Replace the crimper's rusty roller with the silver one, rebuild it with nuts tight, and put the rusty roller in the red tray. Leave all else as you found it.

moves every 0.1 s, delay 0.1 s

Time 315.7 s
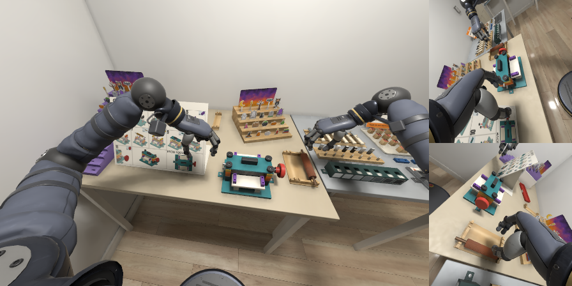C542 R601597350499600500402500518036t515522624i524572626m506572626r490540566l478539560e618565273 L489583330500600500402500479060t515491624i524416625m506416625r490460566l478461560e399574312

R508533502
R503534500
R501529500
R500520500
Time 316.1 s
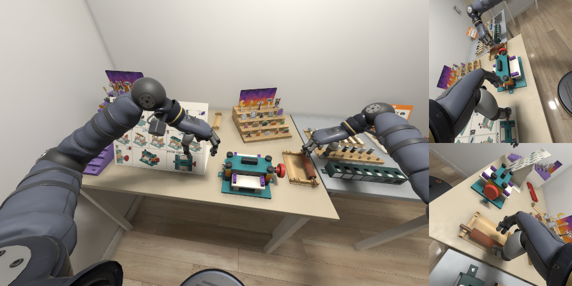C542 R603611350500600500401500516036t515522624i524572626m506572626r490540566l478539560e616571274 L489583330500600500402500479060t515491624i524416625m506416625r490460566l478461560e398574312

R499510500
hold
hold
hold
hold
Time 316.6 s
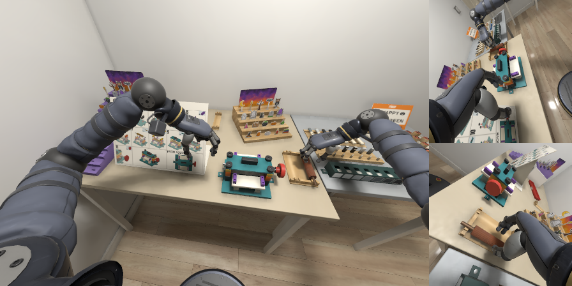C542 R603613350500600500401500516036t515522624i524572626m506572626r490540566l478539560e616572274 L489583330500600500402500479060t515491624i524416625m506416625r490460566l478461560e399574312

hold
R500499500
hold
R500499500
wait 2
R500506500
